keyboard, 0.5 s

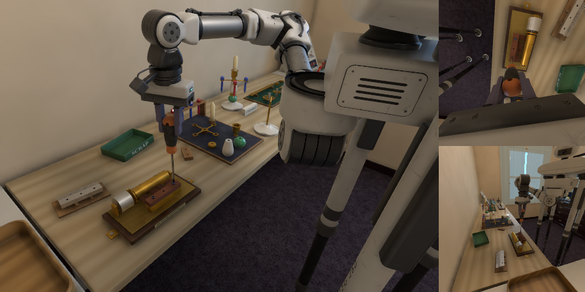R -106 308 559, 1 100 2, -96 0 27, 31. Base. Camera 1348, 2 54 84, 100 -5 0

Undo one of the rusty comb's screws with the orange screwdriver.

> a1 e62 l1 x30
